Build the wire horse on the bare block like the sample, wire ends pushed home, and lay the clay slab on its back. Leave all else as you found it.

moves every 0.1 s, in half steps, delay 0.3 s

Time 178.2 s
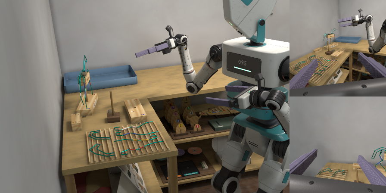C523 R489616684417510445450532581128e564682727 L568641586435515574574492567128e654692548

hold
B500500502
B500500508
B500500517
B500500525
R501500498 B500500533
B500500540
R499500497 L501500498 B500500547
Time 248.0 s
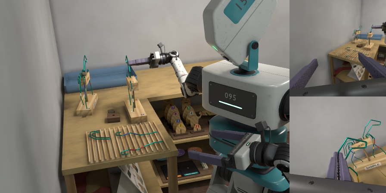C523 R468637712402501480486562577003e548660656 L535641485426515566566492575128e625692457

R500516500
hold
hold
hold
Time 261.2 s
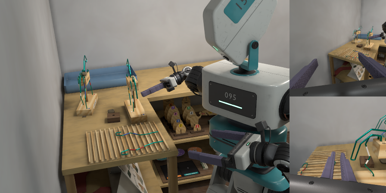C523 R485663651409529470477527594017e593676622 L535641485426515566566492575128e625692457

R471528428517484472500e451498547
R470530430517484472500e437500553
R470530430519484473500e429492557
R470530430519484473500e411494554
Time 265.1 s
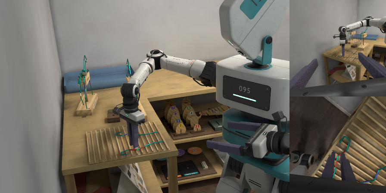C523 R476697586499600500439500579017e508617653 L553641500426515566566492575128e643692472

R497502497
hold
hold
hold
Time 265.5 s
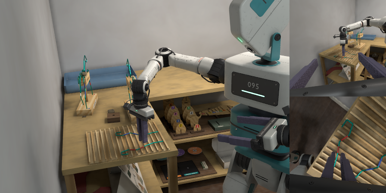C523 R484697593499600500439500579017e517617660 L561641506426515566566493575128e651692479

hold
R500512500
R500524500e497490495
R498528499
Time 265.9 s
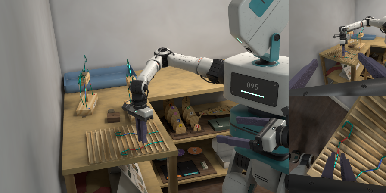C523 R484697592500600500439500579017e516617659 L561641506426515566566492575128e651692478

R498526499
R500524500
R498518499e496492494
R500510500e497490495
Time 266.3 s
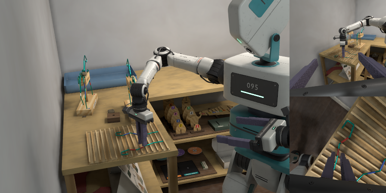C523 R484701592500600500439500579017e515615658 L561641506426515566566492575128e651692478

R500504500e500496500
hold
hold
hold
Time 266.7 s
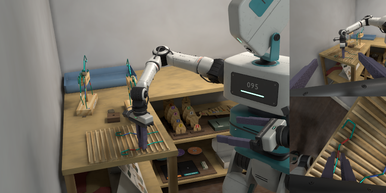C523 R484704592500600500439500579016e514614657 L561641506426515566566492575128e651692478

R500504500500500500484
hold
hold
hold
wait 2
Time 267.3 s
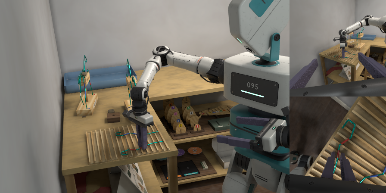C523 R484704592500600500439500579016e514614657 L561641506426515566566492575128e651692479

R501496504
R501478509499500502500
R502456520498500508500
R507442538496498511500
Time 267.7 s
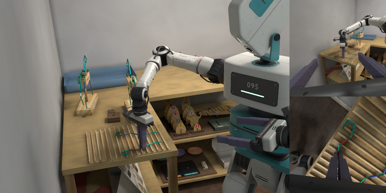C523 R484704592500600500439500579003e514614657 L561641506426515566566492575128e651692479

R511436556496498518500
R515436570495498522500e589632551
R518440581495500522500e594620534
R522444589496500524500e598586527
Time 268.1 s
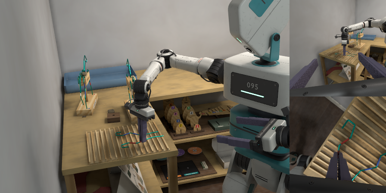C523 R485696596495600498438499579003e521623665 L561641506426515566566492575128e651692479

R521448591498500527500e605556527
R522452595498500527500e611548521
R520456595495500528500e620544511
R518460596495500528500e620544499
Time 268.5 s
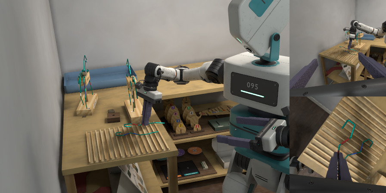C523 R488683613477597492438492578003e543649674 L561641506427515566566492575128e651692478

R517462598497500528500e609550482
R516464600497500530500e594554467
R514468601497500530500
R509472602495500530500
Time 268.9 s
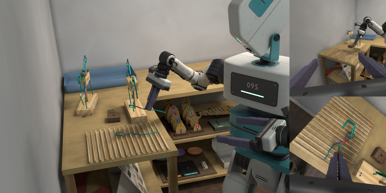C523 R493673633457590488441482579003e568660676 L561641506427515566566492575128e651692478

R505474602494500532500
R503478602496502532500
R501482603497502530500
R494486605497502530500
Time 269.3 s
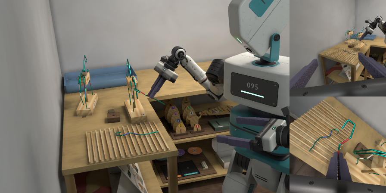C523 R496665655438577484446473580003e586671668 L561641506426515566566492575128e651692478

R489490606495502530500
R485494605495504528500
R479498605495504528500e466506502
R473504603497504528500e458502506
